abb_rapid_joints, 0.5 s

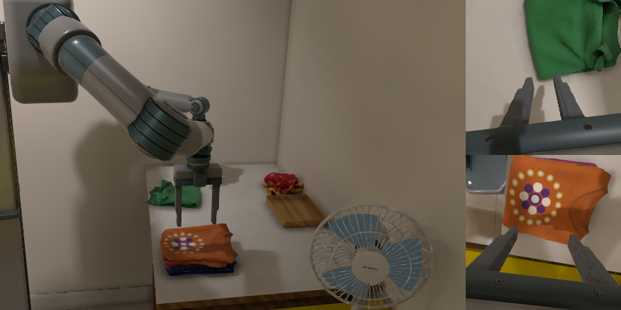R joints 45 64 -79 123 57 -76 -19, 412 -337 947, 0 0 -100, 99 -16 0, 90. L joints 44 31 -60 83 55 -86 -69, 608 217 893, -2 -4 -100, -93 36 0, 35. Torso joints 939. Base. Camera 13 -1438 1539, 39 86 -32, 92 -40 5
T_ROB_R: MoveAbsJ [44.9,63.6,-78.8,123.2,56.8,-76.1,-19.4], vmax, fine, tool0;
T_ROB_R: g_MoveTo 90.2;
T_ROB_L: MoveAbsJ [43.9,31.3,-60.3,83.3,54.6,-86.0,-68.9], vmax, fine, tool0;
T_ROB_L: g_MoveTo 35.2;
Set_torso [938.6];
Set_base [0.0,0.0,0.0];

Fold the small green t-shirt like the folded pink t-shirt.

T_ROB_R: MoveAbsJ [47.0,59.5,-80.3,122.9,56.5,-78.4,-16.2], vmax, fine, tool0;
T_ROB_L: MoveAbsJ [44.0,31.3,-60.2,83.3,54.7,-86.0,-68.9], vmax, fine, tool0;
Set_base [-0.1,0.0,0.0];
